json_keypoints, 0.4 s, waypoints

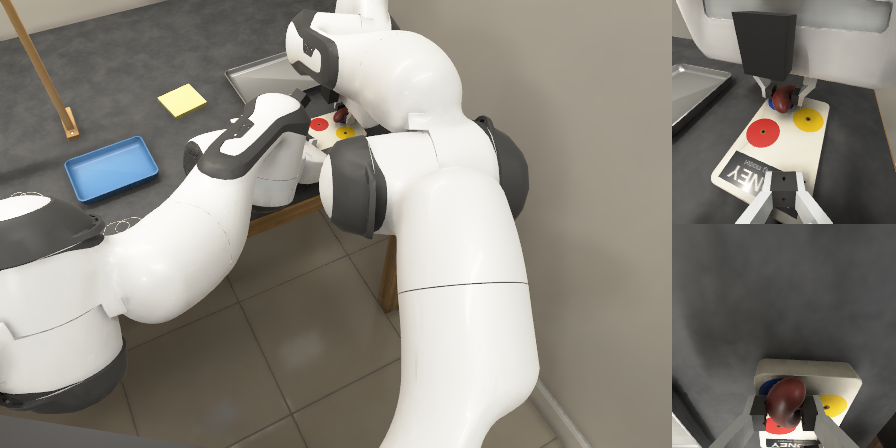R 817 -156 818, -5 9 -99, -80 -60 -1, 27. L 726 -95 813, 73 -50 -46, -56 -83 0, 0. Camera -10 -236 1557, 59 6 -81, 14 -99 2
{"right": {"points": [823.1, -166.1, 936.9, 835.4, -141.9, 817.7, 797.7, -169.9, 817.3]}, "left": {"points": [638.3, -34.6, 868.6, 720.5, -103.1, 813.4, 731.8, -86.6, 813.4]}}

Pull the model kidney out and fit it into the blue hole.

{"right": {"points": [823.3, -166.2, 938.4, 846.2, -133.8, 819.2, 787.0, -177.9, 818.8]}, "left": {"points": [638.8, -33.7, 863.1, 718.8, -104.1, 806.6, 732.9, -83.4, 806.4]}}
